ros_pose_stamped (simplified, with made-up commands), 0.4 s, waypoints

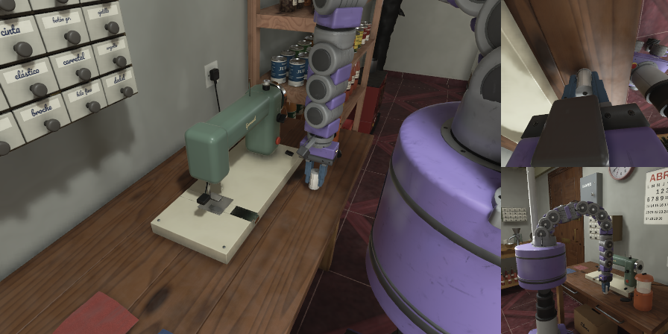R 440 -138 35, 0 1 -100, -94 -35 0, 27. Camera -16 503 596, 63 -54 -56, -66 -75 -1
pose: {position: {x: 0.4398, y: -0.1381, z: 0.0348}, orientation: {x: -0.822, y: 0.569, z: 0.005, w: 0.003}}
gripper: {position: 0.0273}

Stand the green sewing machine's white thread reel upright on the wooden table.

pose: {position: {x: 0.4409, y: -0.1388, z: 0.0245}, orientation: {x: -0.822, y: 0.569, z: 0.003, w: 0.004}}
gripper: {position: 0.0215}
